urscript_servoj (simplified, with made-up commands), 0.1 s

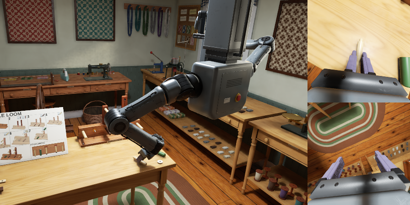R joints 7 123 -5 111 -70 32 -131, 383 -508 430, 14 5 -99, 91 -41 10, 94. L joints 38 64 -122 126 52 -60 -113, 281 283 29, 56 9 -82, 16 -99 1, 17. Torso joints 738. Base. Camera -722 1050 836, 72 -61 -33, -63 -78 6
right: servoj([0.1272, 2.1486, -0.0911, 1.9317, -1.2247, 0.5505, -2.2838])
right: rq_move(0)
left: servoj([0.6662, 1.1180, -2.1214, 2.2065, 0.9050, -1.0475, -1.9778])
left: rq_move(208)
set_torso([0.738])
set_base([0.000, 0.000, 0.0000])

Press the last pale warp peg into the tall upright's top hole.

right: servoj([0.1258, 2.1488, -0.0898, 1.9310, -1.2241, 0.5505, -2.2834])
left: servoj([0.7182, 1.1803, -2.0779, 2.2970, 0.7980, -1.0906, -1.9617])
left: rq_move(254)
set_base([0.000, 0.000, 0.0001])
